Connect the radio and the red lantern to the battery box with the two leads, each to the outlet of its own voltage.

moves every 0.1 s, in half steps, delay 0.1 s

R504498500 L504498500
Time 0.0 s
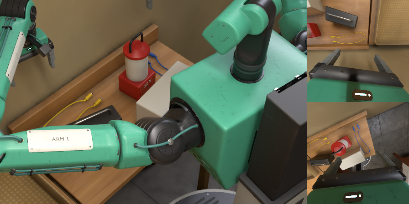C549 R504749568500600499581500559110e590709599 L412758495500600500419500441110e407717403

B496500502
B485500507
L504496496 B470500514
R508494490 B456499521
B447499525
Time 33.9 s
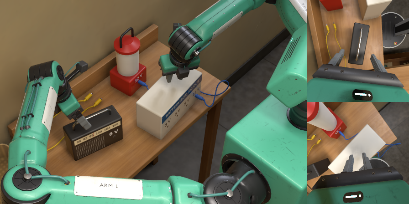C549 R509792527493596528596499528028e585734570 L442791485529594518552500415085e433727384

R418508518500536502500
R418514516500536502500
R420518516500536500500
R420524516502536500500
R418530514502536502500
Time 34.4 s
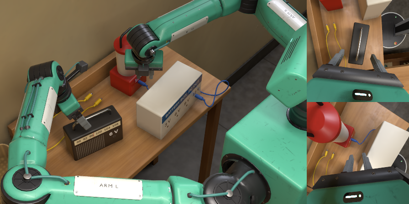C549 R487795531504596528600498493028e566737561 L442791485529594518552500415085e433727384

R418534510500534502500
R420538508500534502500
R420542502502536502500
R420544496504536502500
R428540492504530502500
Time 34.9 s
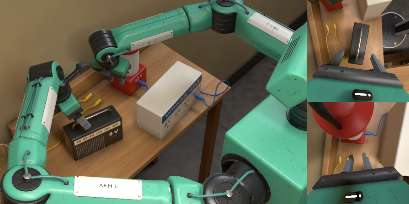C549 R464805534514596526592498460028e546744544 L442791485529594518552500415085e433727384

R440536490504526502500
R458526492502518502500
R476516494502510502500
R492506500
R500502500
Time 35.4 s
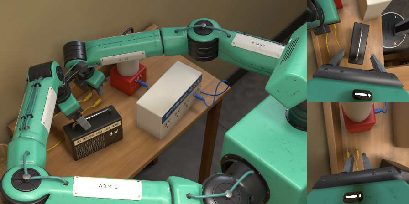C549 R449813531519595524581499441028e532750524 L442791485529594518552500415085e433727384

hold
hold
hold
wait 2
R506496500 L504498500
L506498500
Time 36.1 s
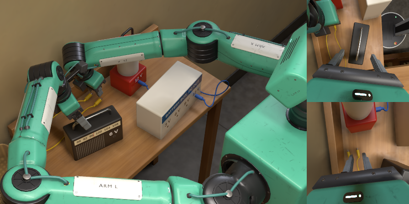C549 R449814531519595525581500441028e531750523 L442791485529594518552500415085e433727384

hold
hold
L502496500
R504500500
R504510500
R506522500
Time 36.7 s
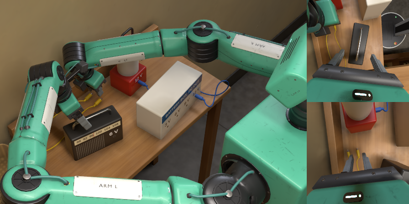C549 R449814532518595525581500441028e532750524 L442791485529594518552500415085e433727384

R506540502
R504556504500498500500
R504556502
R504546500
R504528500
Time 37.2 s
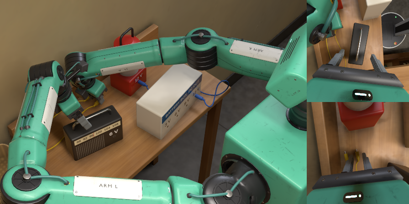C549 R449825532519595525582499442028e531757521 L442791485529594518552500415085e433727384

R504512500
R504502500
hold
hold
R504504500500500502472
hold
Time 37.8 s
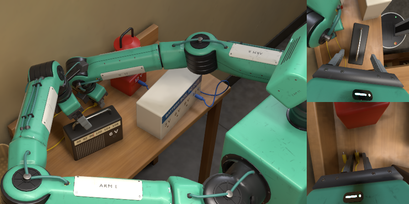C549 R449829532518595525582500442028e531759520 L443791485529594518552500415085e433727384

hold
hold
hold
hold
hold
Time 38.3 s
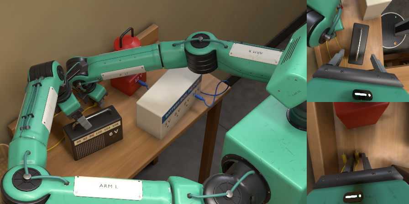C549 R449829532518595525582500442014e531759521 L443790485529594518552500415085e433727384

hold
R502500502 L502502502
R502492502 L504510502
R506482504500498502500 L508520502
R512468506498494502500 L512532502
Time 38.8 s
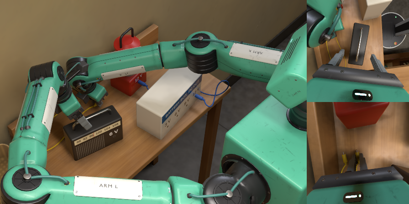C549 R449829532518595525582500442011e531759521 L443792486529594518552500415085e433728385

R522460510498490502500 L516542504
R532458512496484504500 L516550506
R542462510494476506500 L514550508e498514518
R550470502492470506500 L514548506
R554472486494468506500 L512536504
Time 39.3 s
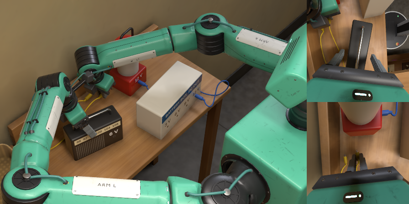C549 R455820534511596525588502453011e540752537 L445804487529594518552500415085e432732387

R552472468496466506500 L508524502
R546468452498464504500 L504514500500500500460
R540460440500464502500 L502504500500500500460
R534452434502466502500 L502498500500500500460
R532444430502466502500 L504498500500500500460
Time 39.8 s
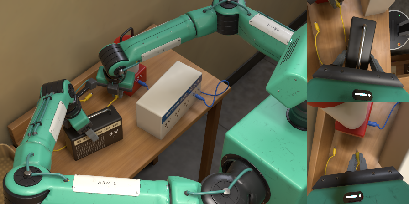C549 R467812525499597524598505483011e552747551 L447810488529594517552500414065e432734389

R530442426502468500500 L504500500500500500490
R528448424502470498500 L504504500500500500490
R528462420502470498500 L502504500500500500490
R528480416504470498500
R524506418504470496500
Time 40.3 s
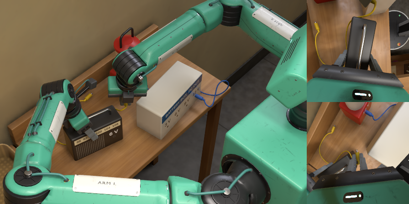C549 R475799505491597525599506513011e552738550 L447810488529594517552500414065e432734389

R516530422504470496500 L504506500
R504552434504472496500
R488566446504472498500
R476570462504474498500
R472564476502478500500
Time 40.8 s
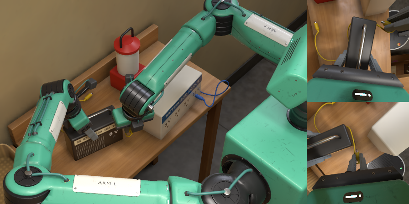C549 R477808486487596526592502540011e543742541 L447810488529594517552500414065e432734389

R474550486502482500500
R482532494502488500500
R490518498
hold
hold
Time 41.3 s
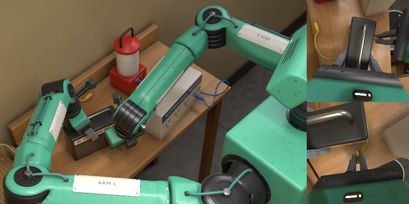C549 R471821482485595527585499552011e539748536 L447810488529594517552500414065e432734389

hold
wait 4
R500498500
hold
hold
R502500500
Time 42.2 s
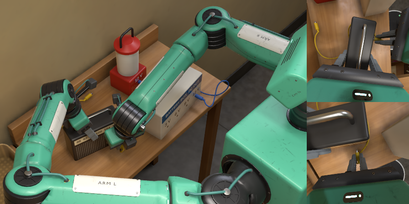C549 R470821483484595526586500552011e539748536 L447810488529594517552500414065e432734389

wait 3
R498500508500498502500
R494500514502498502500
R494500516
R496500510
R498500508
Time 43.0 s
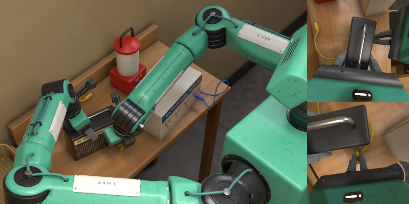C549 R469821485483595527585500553011e539748536 L447810488529594517552500414065e432734389

R498498508
R498498508
R496498510
R494498512
R492502518
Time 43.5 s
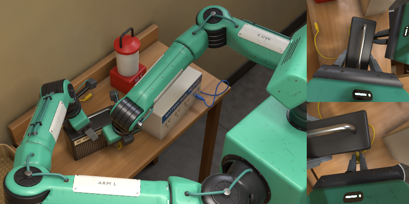C549 R468821486484595527585500553011e540748537 L447810488529594517552500415065e432734389

R490502520
R490502520 L504506500500500500500
R490502522
R492502518
R492502516
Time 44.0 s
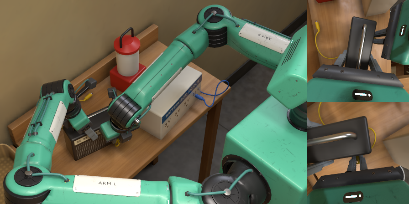C549 R467821488484595526585500553011e540748537 L446810488529594518554500416065e432734389

hold
hold
R494502514
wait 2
R498502508
R500502502
R504502498
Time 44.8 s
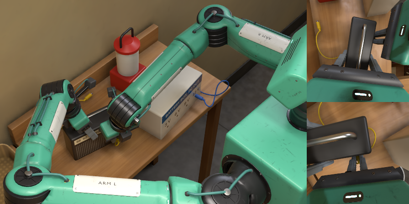C549 R466821489484595526585500553011e540748537 L446810488529594519554500416065e432734389

R506502494
hold
hold
hold
R500502504
R496502512
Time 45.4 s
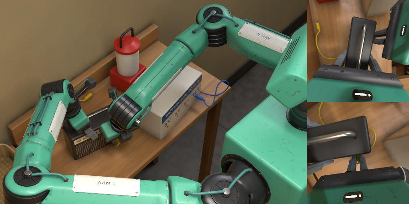C549 R467821489483595528585500552011e540747537 L446810488529594518553500415065e432734389

R494502514
hold
R498502508
R500502502
R502502502
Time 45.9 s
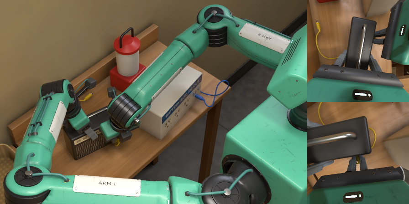C549 R467821489484595526585500553011e540748537 L446810488529594519554500416065e432734389

hold
R502502502
hold
R502502502500500500511 L506504496500504500520
L506502496
L504496498
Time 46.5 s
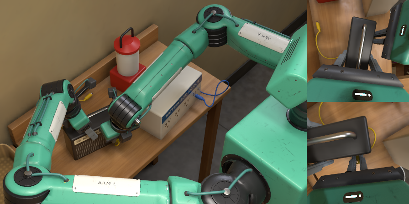C549 R467821489483595527585500553022e540748537 L447811488529594518553500415084e432735389

L504492498
hold
L502496500
hold
hold
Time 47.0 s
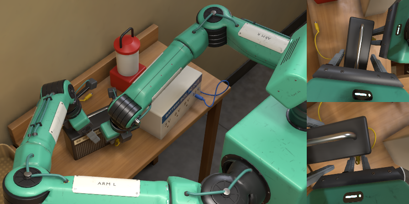C549 R467821489483595527585500553022e540748537 L447810488529594518552500415085e432734389

hold
R504490496 L502492498
R506480494 L500484498
R510464492 L498470496
R516452494 L494456496
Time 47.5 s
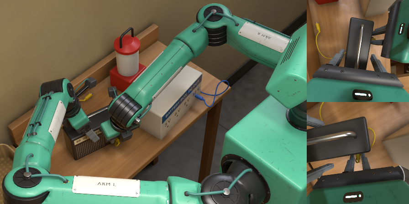C549 R467819488483595527585500553022e540747537 L446808487529594518552500415085e432734388

R528440502 L492444494498502500500
R542434512 L490440496498506502500e504474502
R554432530 L492442502498516504500
R564436546 L494450510496526504460
R568442560 L494464518494538506460
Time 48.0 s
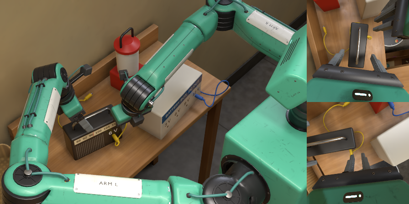C549 R477802492483595527585500553022e546737544 L443794487529595514545500411085e432728387

R568450568 L494476526494548510460
R568458574 L494488532494556512463
R568466578 L494496534494562514500e510492580
R568470582 L496502536496564516500e514488578
R568474584 L496506536498564516500
